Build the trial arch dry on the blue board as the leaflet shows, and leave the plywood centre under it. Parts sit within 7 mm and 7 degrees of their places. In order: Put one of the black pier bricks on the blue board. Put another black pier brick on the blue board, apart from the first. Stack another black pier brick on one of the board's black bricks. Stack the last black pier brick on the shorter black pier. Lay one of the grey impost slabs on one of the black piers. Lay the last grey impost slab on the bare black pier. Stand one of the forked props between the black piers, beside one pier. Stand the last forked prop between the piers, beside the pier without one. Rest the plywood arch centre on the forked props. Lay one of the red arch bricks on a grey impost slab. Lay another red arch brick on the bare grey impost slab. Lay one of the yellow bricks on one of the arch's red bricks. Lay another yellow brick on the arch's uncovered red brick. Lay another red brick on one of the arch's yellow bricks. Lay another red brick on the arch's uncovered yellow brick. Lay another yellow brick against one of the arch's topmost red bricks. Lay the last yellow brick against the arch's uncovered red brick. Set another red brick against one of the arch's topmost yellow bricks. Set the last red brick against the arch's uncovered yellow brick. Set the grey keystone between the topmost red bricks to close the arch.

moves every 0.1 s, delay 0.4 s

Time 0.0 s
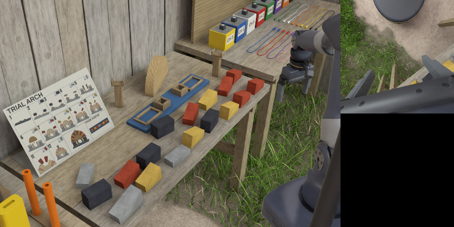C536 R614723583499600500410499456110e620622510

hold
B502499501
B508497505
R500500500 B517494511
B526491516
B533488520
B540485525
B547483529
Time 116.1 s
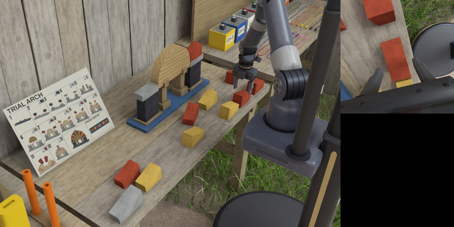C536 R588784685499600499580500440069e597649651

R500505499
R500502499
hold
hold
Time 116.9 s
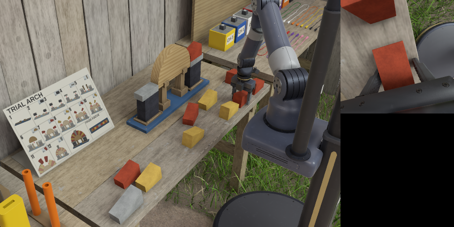C536 R588799685500600500580500440069e595660660

hold
hold
hold
hold
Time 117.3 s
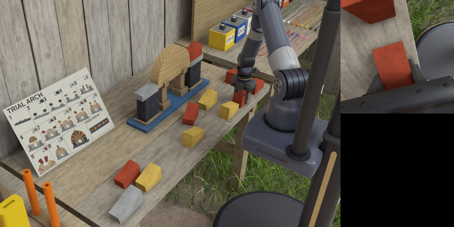C536 R588799685500600500580500440050e595660660

R500495500
R500490499
R499480498
R496470497
R490461492
R483457486
R476458481
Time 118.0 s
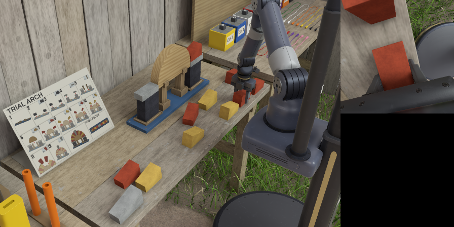C536 R588797685500600500580500440050e595659659

R471462479
R468465478
R465467477
R463471477
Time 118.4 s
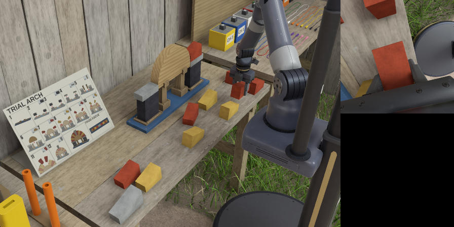C536 R584782682500600500580500440050e594646649

R461472477
R460474478
R459474478
R457475478
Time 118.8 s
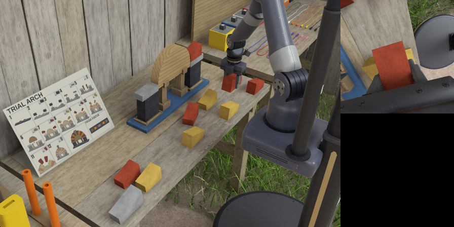C536 R570767672500600500580500440050e589636634

R458477480
R456479480
R455479481
R454480481
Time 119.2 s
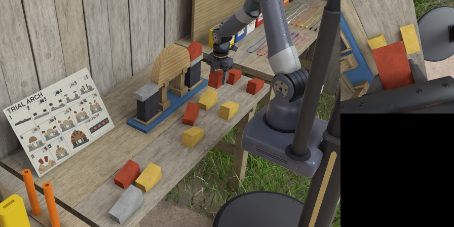C536 R552756662500600500580500440050e584630622

R454481482
R453482483
R454484485
R452485485
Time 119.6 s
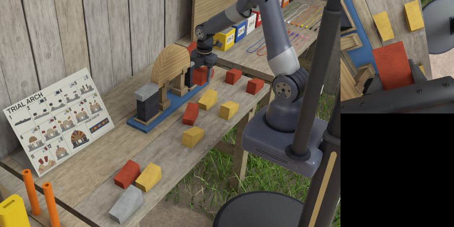C536 R533747654500600500580500440050e579629614

R452486486
R451488487
R451490489
R451493491
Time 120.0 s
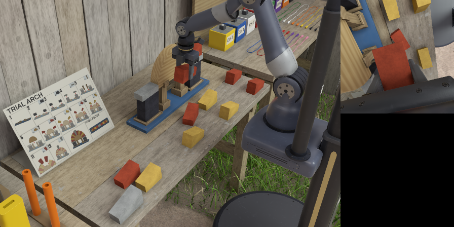C536 R513740646500600500580500440050e571632611

R452497494
R457505499
R466513504
R483520509
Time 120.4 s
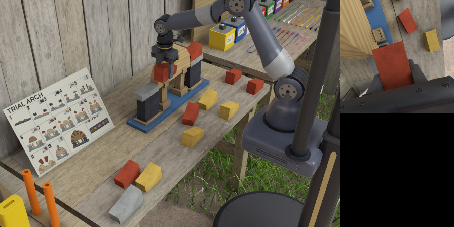C536 R491735641500600499580499441050e559639610

R496524512
R504521511
R506516508
R504506505
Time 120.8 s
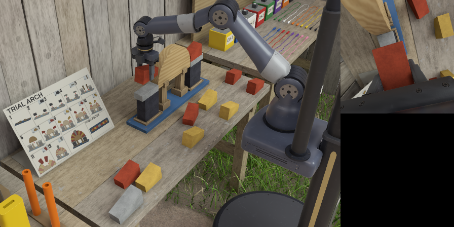C536 R472738640501600499581499441050e546652611

hold
hold
hold
hold
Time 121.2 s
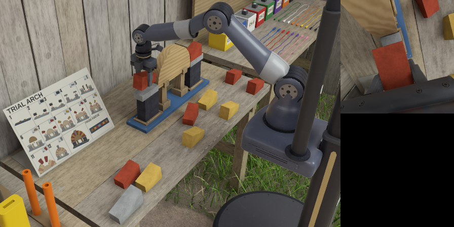C536 R471748644500600499581500441050e543657614

R502497500
hold
hold
R502498500
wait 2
R503504503
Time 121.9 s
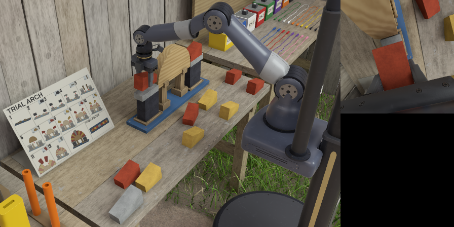C536 R472749645500600499581500441050e543657615

R505510506
R506510506
R504506504
R503503502
R503502501
R502500501
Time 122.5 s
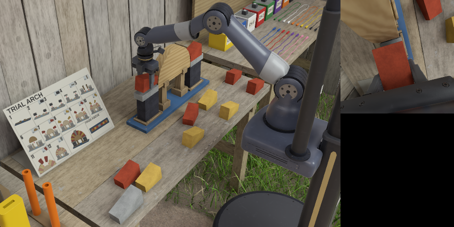C536 R473752646500600499581500441050e543658616

hold
hold
hold
R502500500500500500516
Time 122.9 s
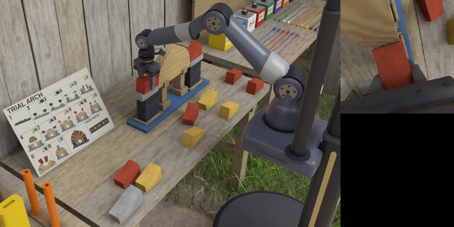C536 R474754647500600499581500441050e543658616

hold
hold
R501499500
hold
hold
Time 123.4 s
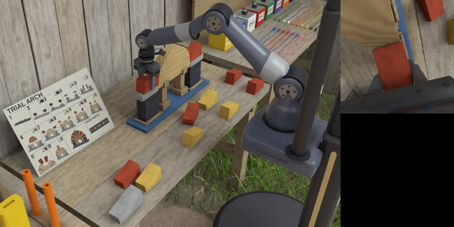C536 R474754647500600499581500441055e543658617

R501495500
R501489500
R502480500
R502473500
R502465500
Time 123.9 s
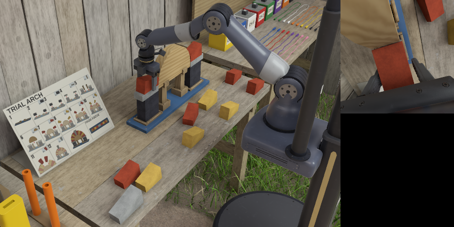C536 R474754647500600499581500441066e543658617

R504461498
R512466492501501499500
R520475484502501499503
R529489477502500499500
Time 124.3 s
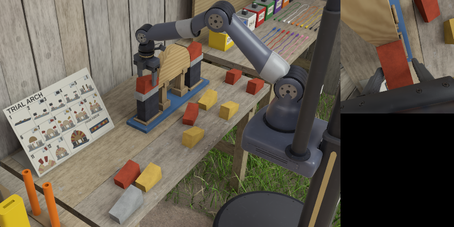C536 R474747647500600499581500441066e545655616

R536501471502499498500
R538511469502500498500
R537517470502500498500
R536522472503500498500
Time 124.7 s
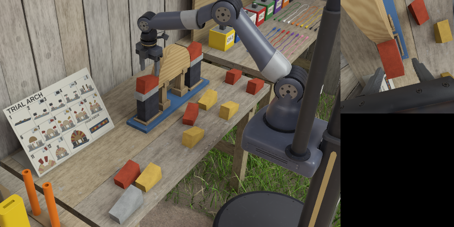C536 R478733644501600501580500440069e551646612

R535525473503500498500
R534528474502500498500
R532530475502500498500
R531534477502500497500
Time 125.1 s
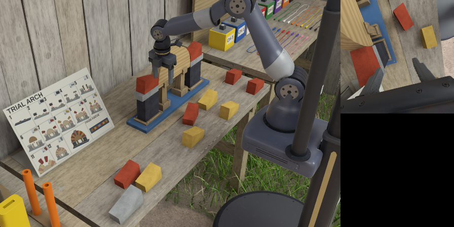C536 R494737631503600504580500440069e561636604

R528535478502500498500
R527538480502500498500
R525539483502500498500
R520537488502500499500
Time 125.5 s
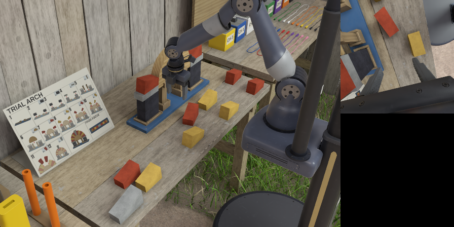C536 R508749619506599509580500440069e564633598

R514533492502500499500
R509526496
R506518499
R503508501
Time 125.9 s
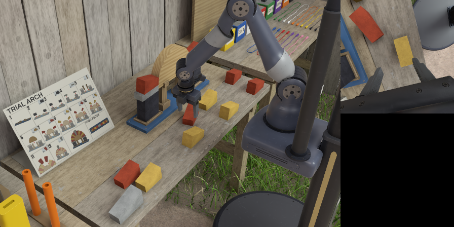C536 R520766611510599512580500440069e558636595

R501502501
hold
hold
hold
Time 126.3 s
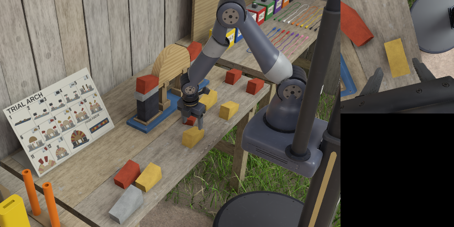C536 R524778608511598514580500440069e551642595

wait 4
R501511502
R502524503
R503534504
R504538504
